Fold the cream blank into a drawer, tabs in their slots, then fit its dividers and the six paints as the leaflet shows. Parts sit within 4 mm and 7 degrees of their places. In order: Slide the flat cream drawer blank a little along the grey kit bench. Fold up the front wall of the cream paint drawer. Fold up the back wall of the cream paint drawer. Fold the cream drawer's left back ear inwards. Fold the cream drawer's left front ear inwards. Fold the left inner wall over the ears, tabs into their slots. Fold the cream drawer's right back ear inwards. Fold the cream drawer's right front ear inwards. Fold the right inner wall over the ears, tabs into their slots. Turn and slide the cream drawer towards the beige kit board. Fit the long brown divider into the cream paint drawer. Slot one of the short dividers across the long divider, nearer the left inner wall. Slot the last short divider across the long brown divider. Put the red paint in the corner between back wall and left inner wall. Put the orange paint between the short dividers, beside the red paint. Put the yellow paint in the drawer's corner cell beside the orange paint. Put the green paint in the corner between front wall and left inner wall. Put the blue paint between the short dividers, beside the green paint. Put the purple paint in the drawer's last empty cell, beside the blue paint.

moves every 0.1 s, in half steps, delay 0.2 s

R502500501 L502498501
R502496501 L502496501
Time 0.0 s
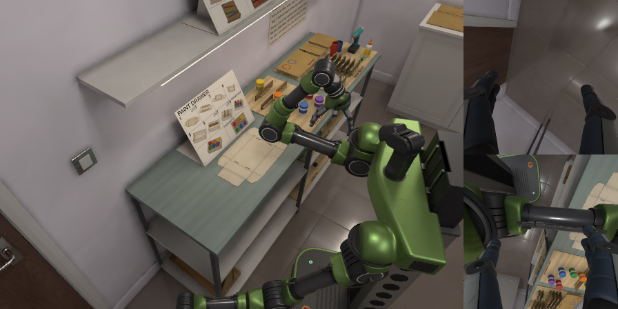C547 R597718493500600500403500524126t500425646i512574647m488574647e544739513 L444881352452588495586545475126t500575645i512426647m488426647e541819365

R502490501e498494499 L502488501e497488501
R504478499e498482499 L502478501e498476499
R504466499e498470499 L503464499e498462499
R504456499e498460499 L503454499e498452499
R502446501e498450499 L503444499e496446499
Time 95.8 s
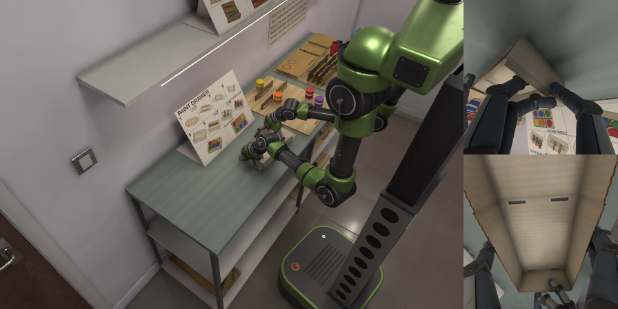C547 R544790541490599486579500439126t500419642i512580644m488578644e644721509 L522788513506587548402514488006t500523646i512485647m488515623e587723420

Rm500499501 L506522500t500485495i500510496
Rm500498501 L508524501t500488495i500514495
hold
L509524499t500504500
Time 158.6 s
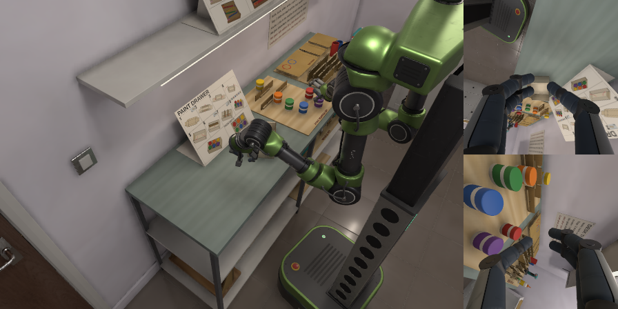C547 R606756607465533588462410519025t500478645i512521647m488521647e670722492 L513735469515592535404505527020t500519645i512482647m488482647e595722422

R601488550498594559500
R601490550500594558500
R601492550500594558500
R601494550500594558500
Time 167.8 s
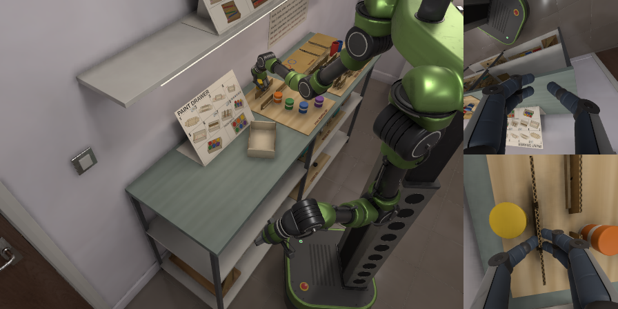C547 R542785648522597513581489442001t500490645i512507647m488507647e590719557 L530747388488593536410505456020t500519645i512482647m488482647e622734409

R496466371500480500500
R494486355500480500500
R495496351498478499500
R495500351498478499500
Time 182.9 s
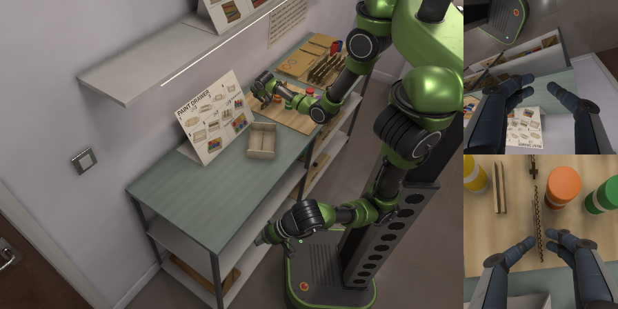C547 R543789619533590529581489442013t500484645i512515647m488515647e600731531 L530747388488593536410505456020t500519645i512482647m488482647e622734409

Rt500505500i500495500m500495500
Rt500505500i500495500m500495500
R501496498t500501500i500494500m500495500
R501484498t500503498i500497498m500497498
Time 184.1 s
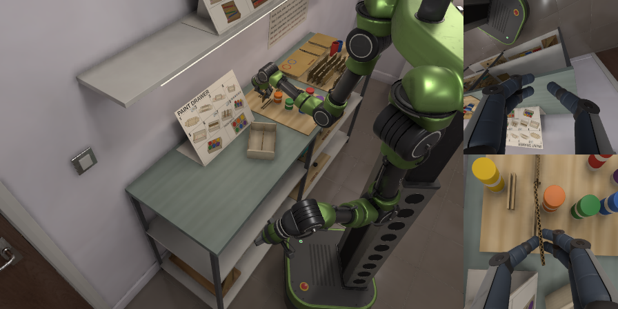C547 R543772612527590534590490457000t500491645i512508646m488508646e603733527 L530747388488593536410505456020t500519645i512482647m488482647e622734409

R502498396500426500500
R503500399500426500500
R503502399500426500500
R503500399498426499500
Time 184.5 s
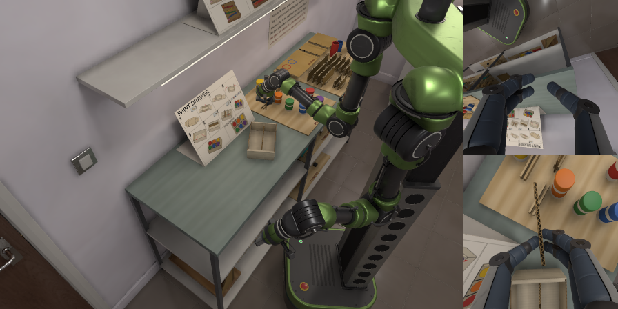C547 R543771595510590543599490500000t500491645i512508646m488508646e616735515 L530747388488592536410505456020t500519645i512482647m488482647e622734409

R503500399498426499500
R502500401498424499500
R502500401499424502500
R502500403499424502500
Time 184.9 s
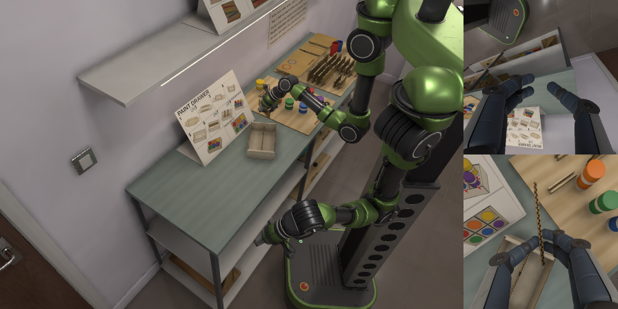C547 R543771577491590543590489542000t500491645i512508646m488508646e626734506 L530747388488592536410505456020t500519645i512482647m488482647e622734409

R502500403498426499500
R502500403498426499500
R502500403498426499500
R502500403498426499500
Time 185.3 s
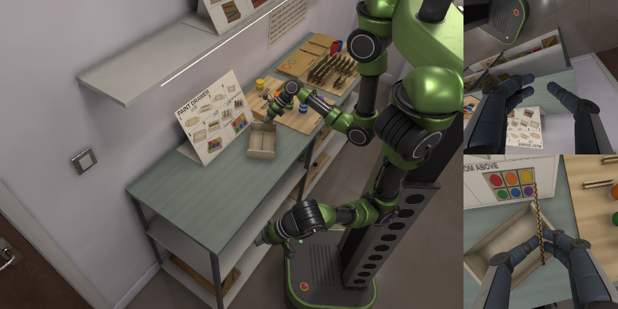C547 R542771560473590535563489577000t500491645i512508646m488508646e633733500 L530747388488592536410505456020t500519645i512482647m488482647e622734409

R500504406500428500500
R501520428498444499500
R500534453498464499500
R502530477498482499500
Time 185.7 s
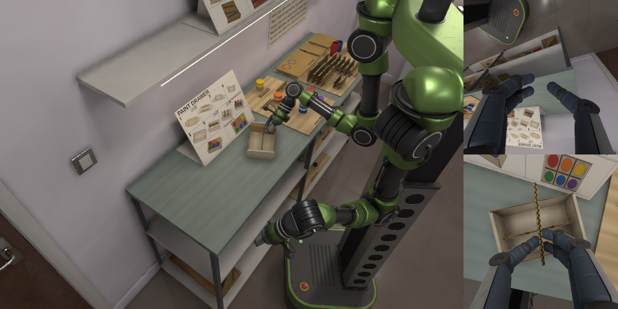C547 R542772543461590520524489596000t500491645i512508646m488508646e637732499 L530747388488592536410505456020t500519645i512482647m488482647e622734409

R501518492
hold
R502500501
hold
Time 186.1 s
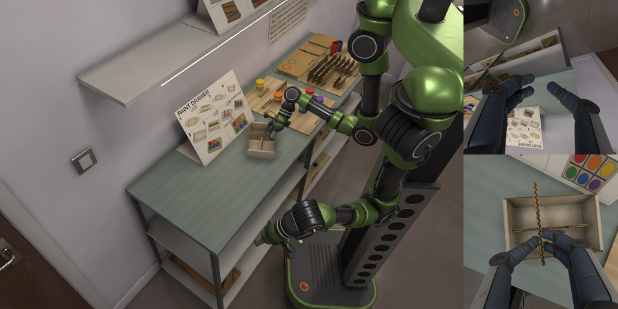C547 R542776539459590515512489599000t500491645i512508646m488508646e638732499 L530747388488592536410505456020t500519645i512482647m488482647e622734409

hold
hold
hold
R499498502
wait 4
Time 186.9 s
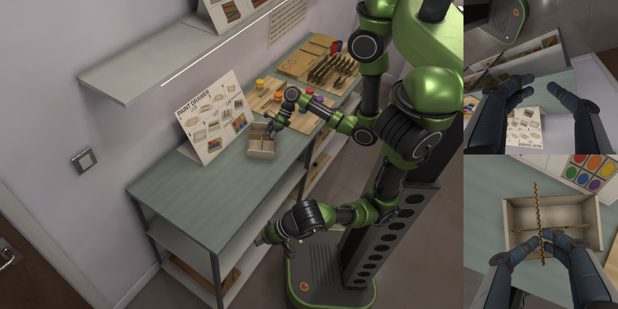C547 R542776539459590515512490599000t500491645i512508646m488508646e637732499 L530747388488592536410505456020t500519645i512482647m488482647e622734409

R502500501499502496500
R502500501499506491500
R502508501
R502516501
R500516500
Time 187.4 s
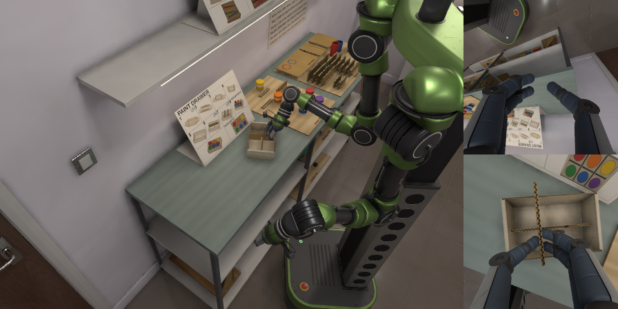C547 R542776539462591515514489598000t500491645i512508646m488508646e637732500 L530747388488592536410505456020t500519645i512482647m488482647e622734409

R498510499
R500512500
R504518499501500504500
R509528499501500509500
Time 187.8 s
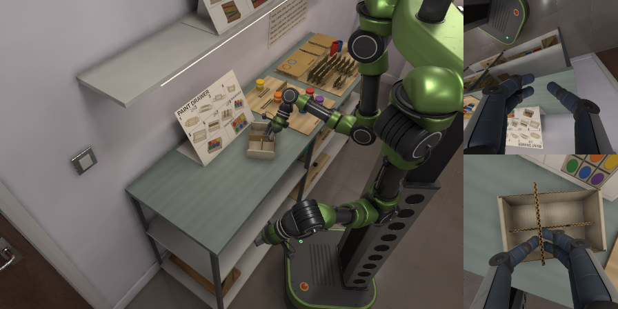C547 R541779539463592515515489598000t500491645i512508646m488508646e636732501 L530747388488592536410505456020t500519645i512482647m488482647e622734409

R511534498502500511500
R509536499
R506536500
R502534501
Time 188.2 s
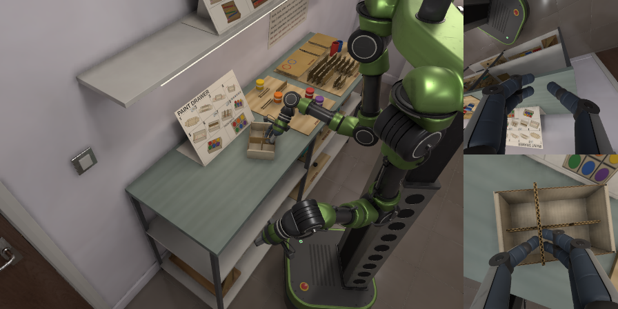C547 R542784539459590516515489598000t500491645i512508646m488508646e638732499 L530747388488592536410505456020t500519645i512482647m488482647e622734409

R500532500
R497526501
R498520499
hold
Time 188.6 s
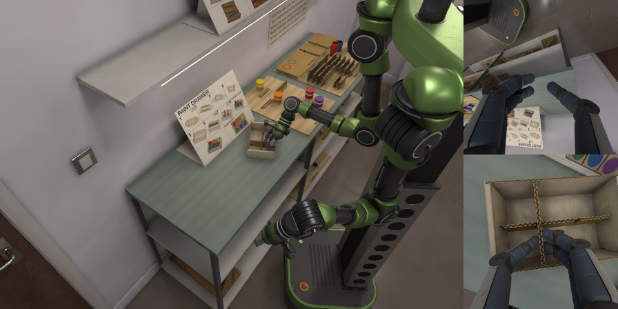C547 R543789539459590516515489598000t500491645i512508646m488508646e639731498 L530747388488592536410505456020t500519645i512482647m488482647e622734409

hold
hold
hold
R502502501t500507497i500495498m500495498
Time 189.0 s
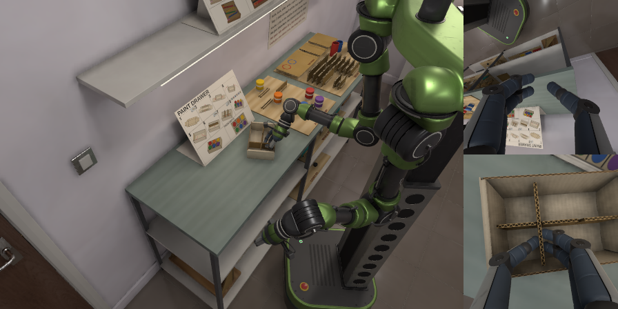C547 R542791539459590516515489598000t500491645i512508646m488508646e639732498 L530747388488592536410505456020t500519645i512482647m488482647e622734409

Rt500499500i500499500m500499500
R502500501t500498500i500501500m500501500
R502492501t500497500i500503500m500503500
R503474499t500497500i500504500m500504500
R502450501t500492500i500508500m500509500
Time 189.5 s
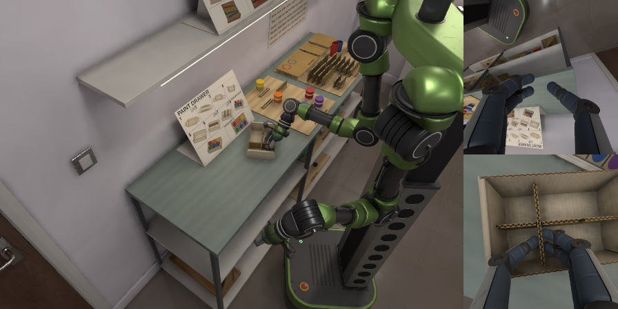C547 R542792539459590516515489598002t500489645i512509647m488509646e639732498 L530747388488592536410505456020t500519645i512482647m488482647e622734409

R503416510500506500500t500491500i500510500m500510500
R507398528500514500500t500492500
R516416566500534500500
R524452603500554500500
